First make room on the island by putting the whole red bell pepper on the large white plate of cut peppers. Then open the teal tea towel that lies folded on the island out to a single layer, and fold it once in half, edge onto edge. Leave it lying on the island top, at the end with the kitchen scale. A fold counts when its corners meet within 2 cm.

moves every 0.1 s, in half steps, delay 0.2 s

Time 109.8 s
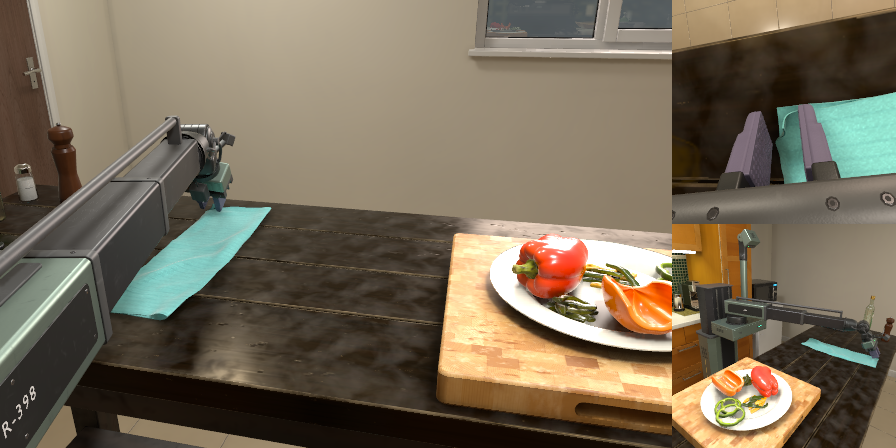C522 R432609549500584554598512482026e432568497

hold
R500500500500500500495
hold
hold
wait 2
R500500500500500500495
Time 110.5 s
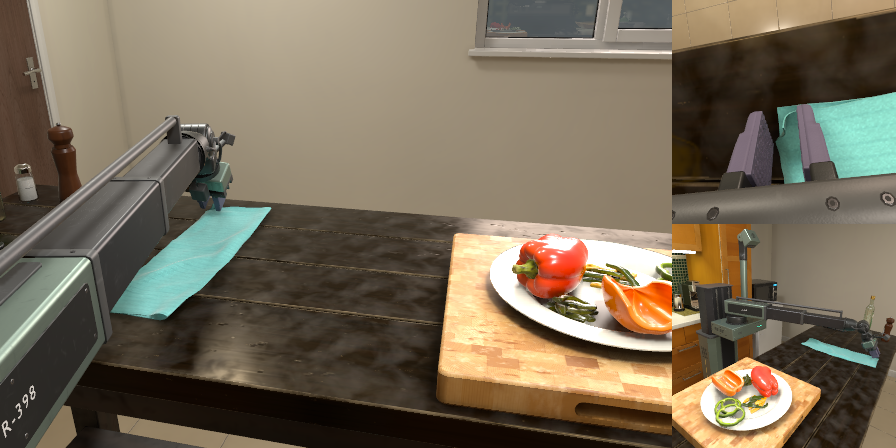C522 R432609549500584554598511482021e432568497

hold
R500500500500500500495
hold
R500500500500500500497
hold
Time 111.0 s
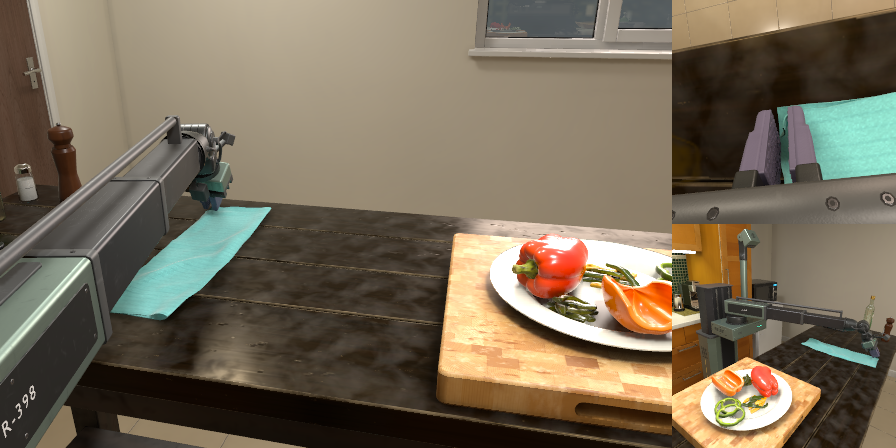C522 R432609549500584554598511482011e432568497

R500500500500500500497
hold
hold
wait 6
R503500508
R505500518
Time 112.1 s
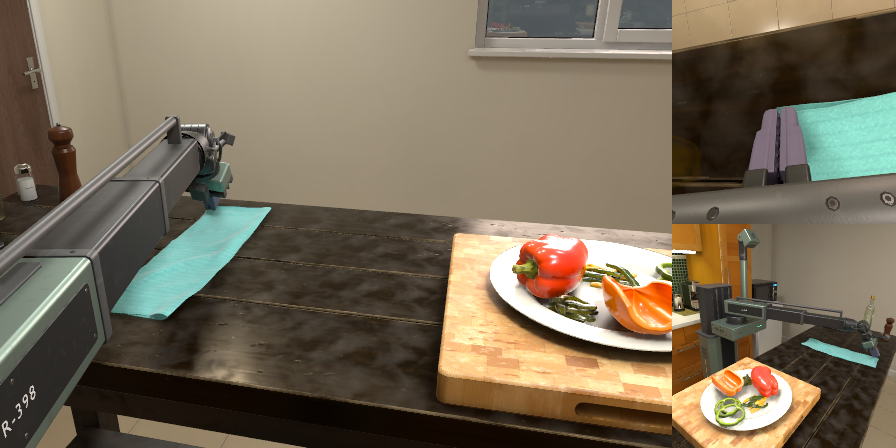C522 R432609549500584554598511482001e432568497

R505502522
R503502518
R503500510
hold
hold
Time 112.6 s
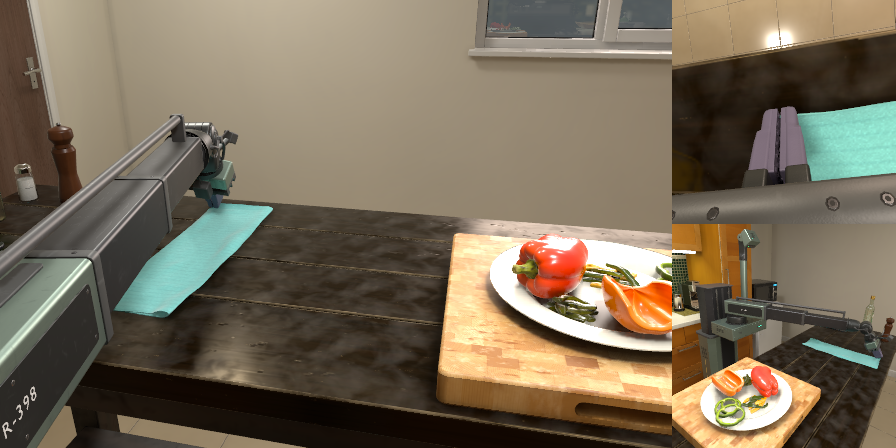C522 R433609553500584554598511482001e433568501

hold
R500500500498500500525
hold
hold
hold
hold
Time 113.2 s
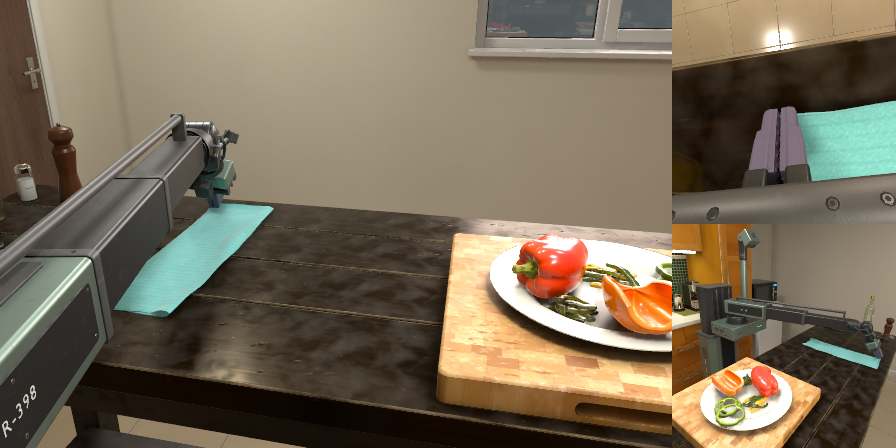C522 R433609553500584554598511482002e433568502

hold
hold
hold
R503490512510500501500
R505482520520500503500
R505486514514500501500
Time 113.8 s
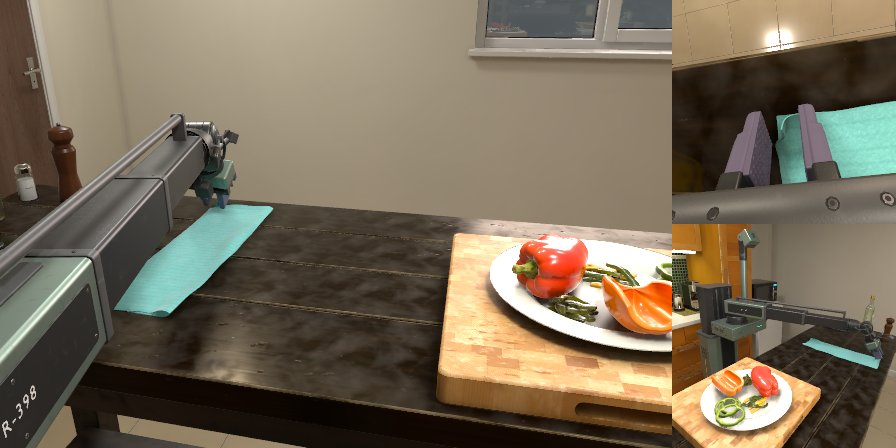C522 R433609553500584554598511482026e433568502

hold
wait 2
R500502500
R500508500e500508500
R500512500e500514498
R500510500e500510498
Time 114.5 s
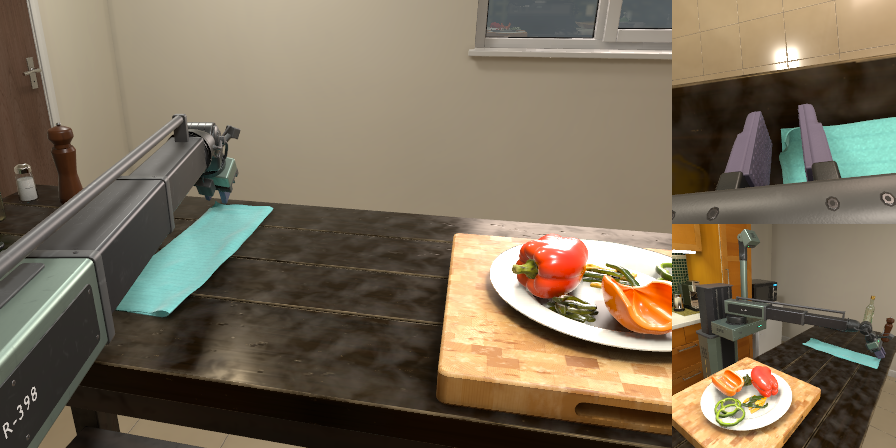C522 R434606556499579561598514483026e434568501

hold
hold
R490500501
R480500501
R474500504
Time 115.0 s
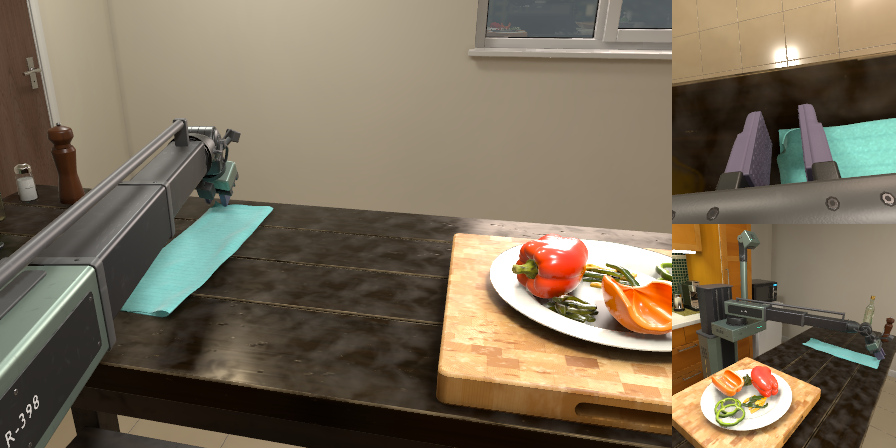C522 R434608556499579561598514483026e434570501

R476500504
R484500503
hold
hold
R502500500500500502500
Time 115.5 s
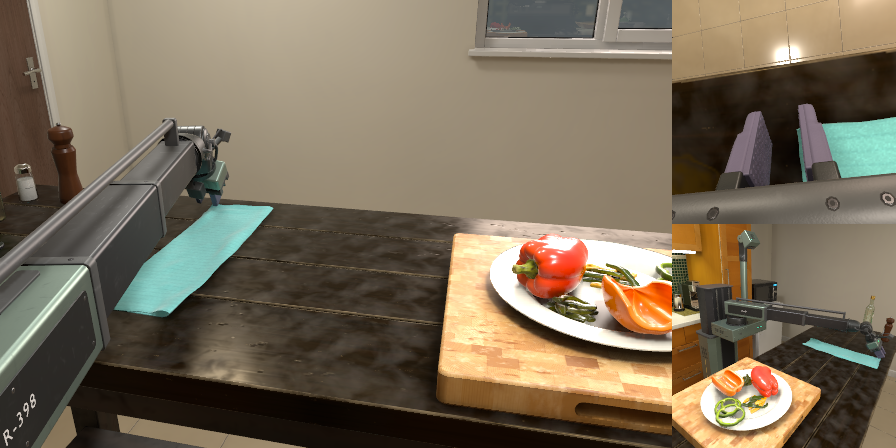C522 R429608556499579561598514483026e429570502

hold
hold
hold
hold
R500504500
R500506500
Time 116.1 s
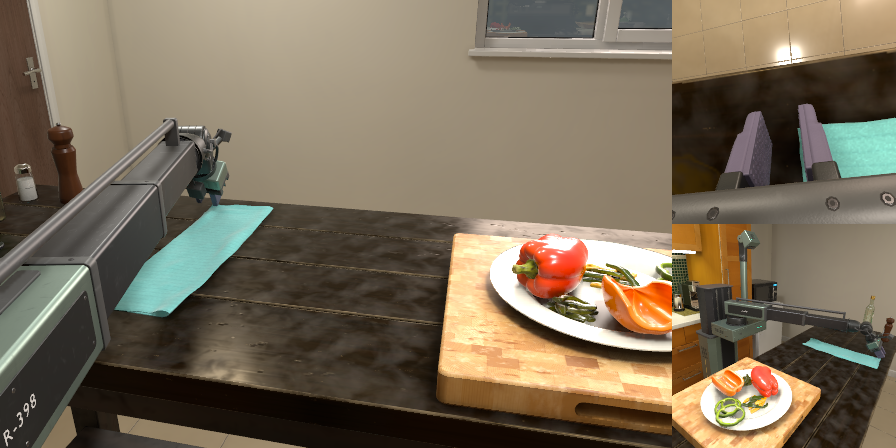C522 R429608556499579561597515483026e430570502

R500508500
R500506500
R500500500
hold
hold
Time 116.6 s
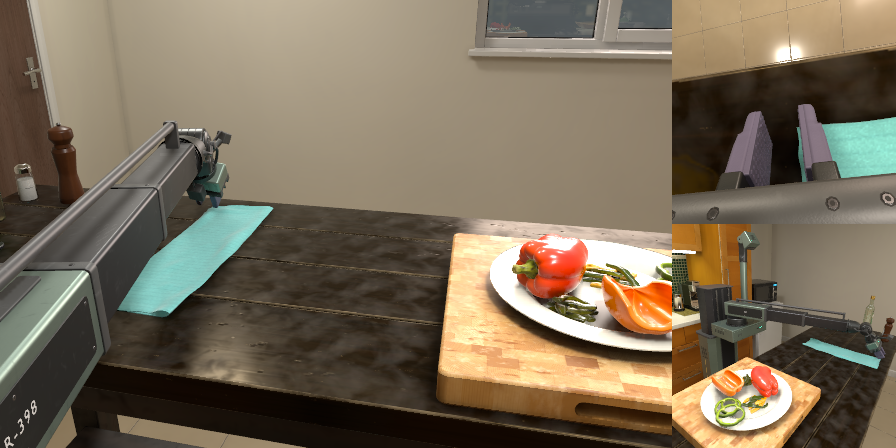C522 R429609556499579562598514483026e430571502

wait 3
R500494502e500492500
R500478502e500478500
R500462500e500464498
R500448498e500456496
R500442500e499456492
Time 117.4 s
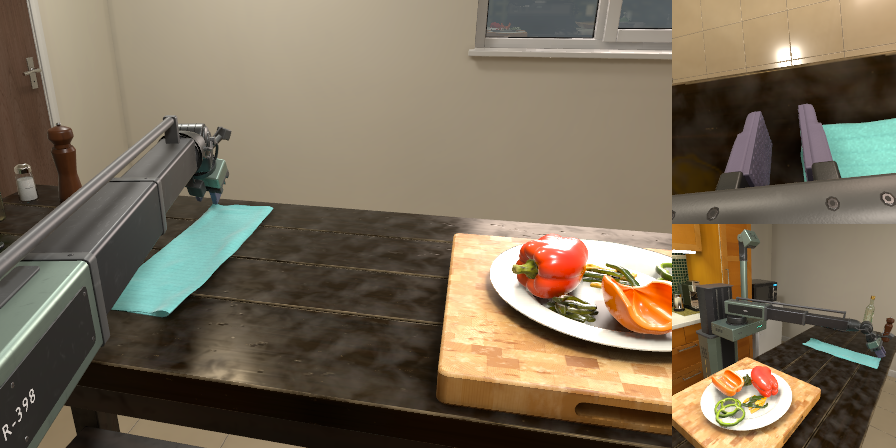C522 R429606557499579561597515483026e430569502

R500446500e500456496
R500450500e500458498
R500456500e500458502
R500470500e500466504
hold
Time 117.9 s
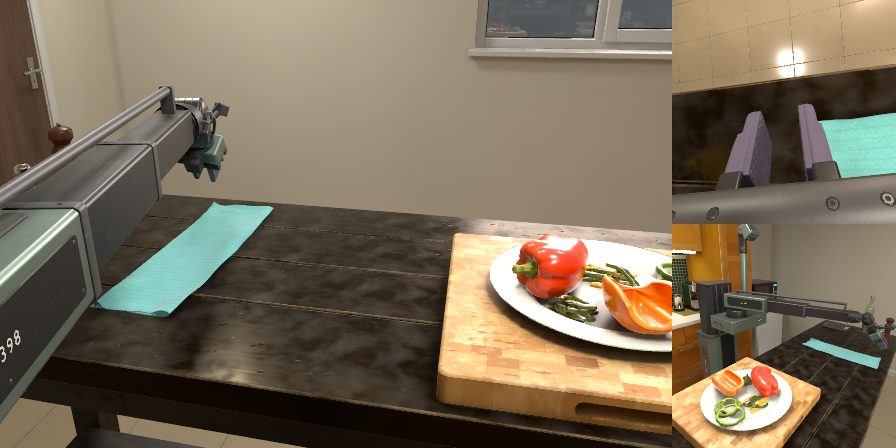C522 R429593556499578562597515483026e430556501

hold
hold
hold
hold
R513502483498494498500
R528504462496486496500
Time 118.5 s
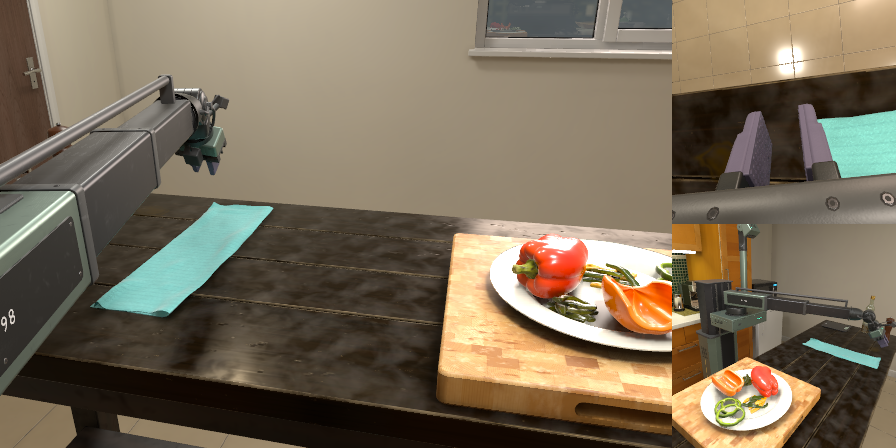C522 R429590556499579561597515483026e430552502

R544506441494478494500
R556508428492474495500
R561510420492472493500
R561510418492470493500
R559510420492470493500
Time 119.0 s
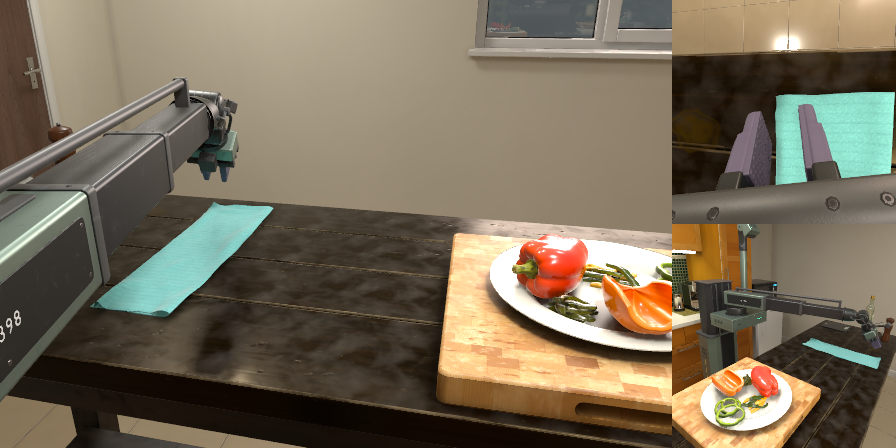C522 R438592545493582557599511498026e440552492

R561510420492472493500
R561510420492472493500
R561510420492470493500
R561510420492470493500
R563510420490472493500
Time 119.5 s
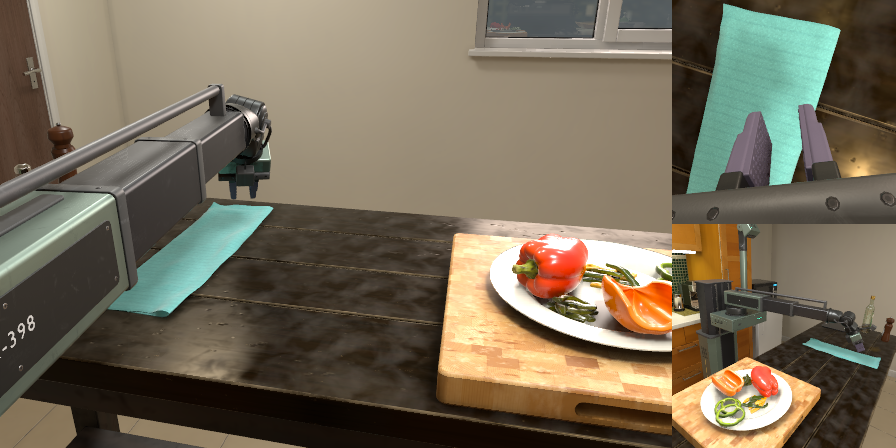C522 R454594522484586548597504525026e458552474

R563510420490472493500
R563510420492470493500
R561508420492470493500
R559508422490472493500
R550506437492478493500
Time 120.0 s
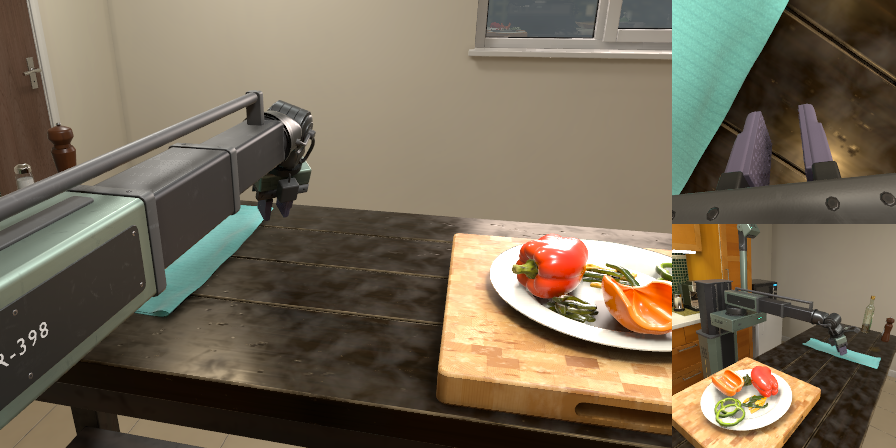C522 R471596500478591536586501551026e475552458

R537506454494484494500
R519504477
hold
hold
R500500500500498500500
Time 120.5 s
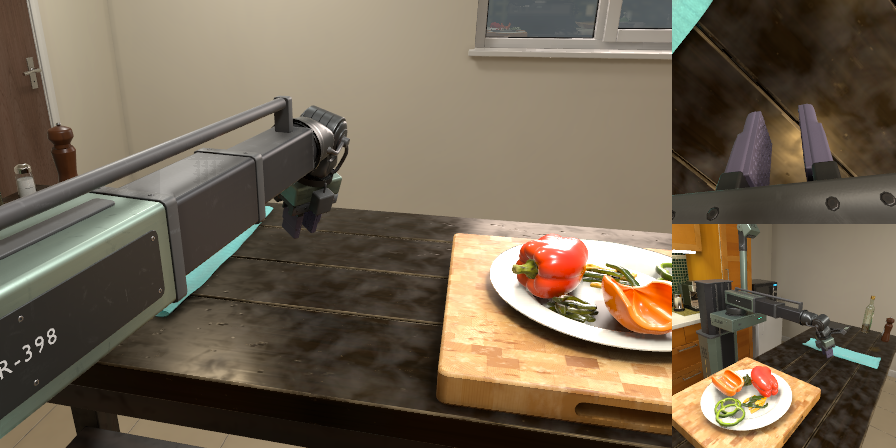C522 R483598485477594526575500566026e485552449

hold
hold
R500500500500502500540
R500500500500502500540
R500500500500500500540
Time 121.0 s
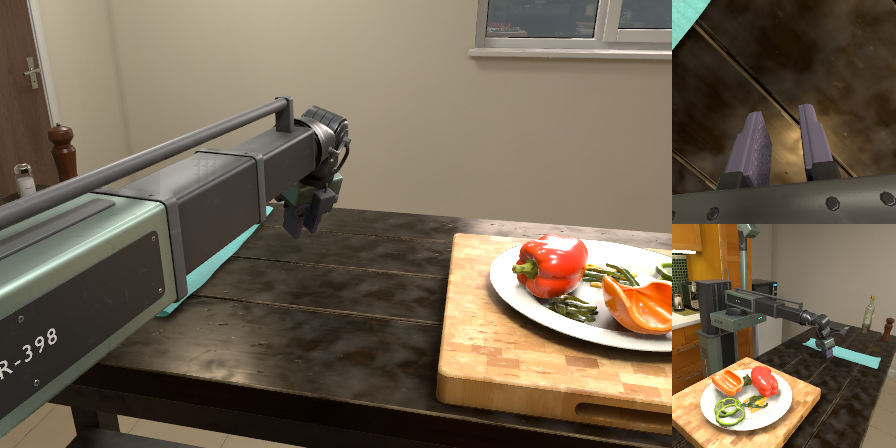C522 R483598485477594526575500567026e485552449

R500500500500500500540
R500500500500500500540
R500500500500500500533
hold
hold
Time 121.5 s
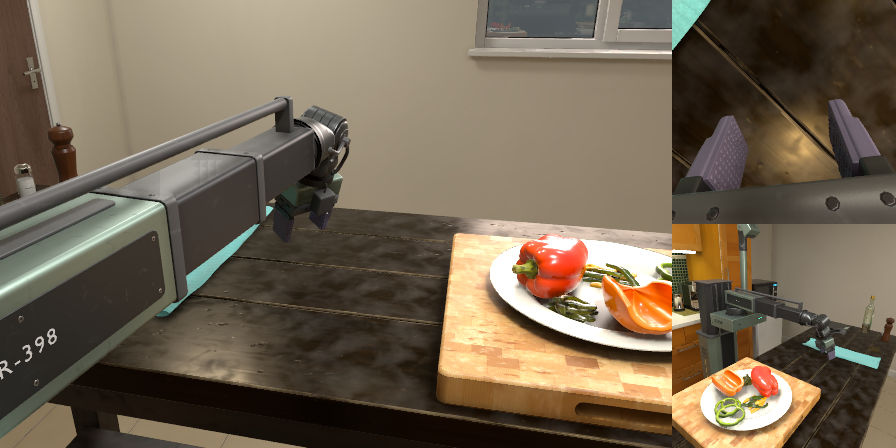C522 R483598485477594526575500566076e485552449

hold
hold
hold
hold
hold
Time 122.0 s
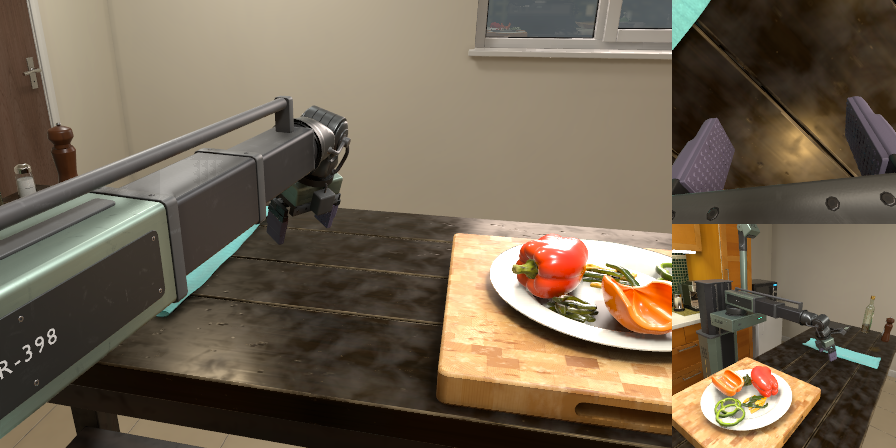C522 R483598485477594526575500566094e485552449

hold
hold
hold
hold
hold
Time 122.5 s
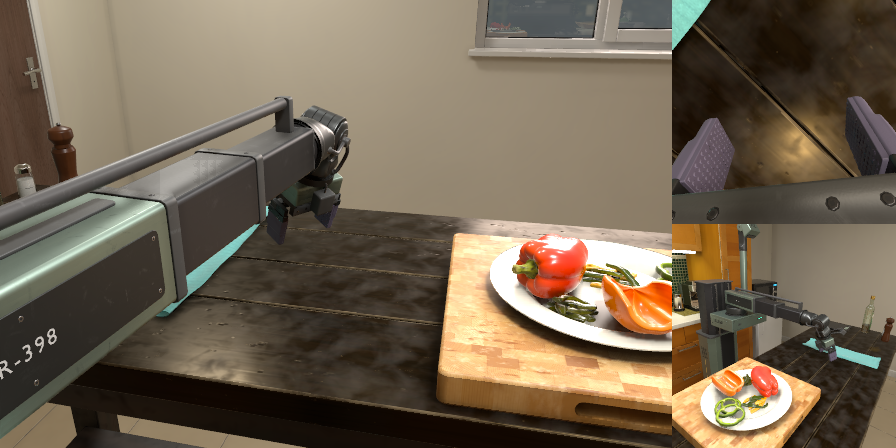C522 R483598485477594526575500566094e485552449

done
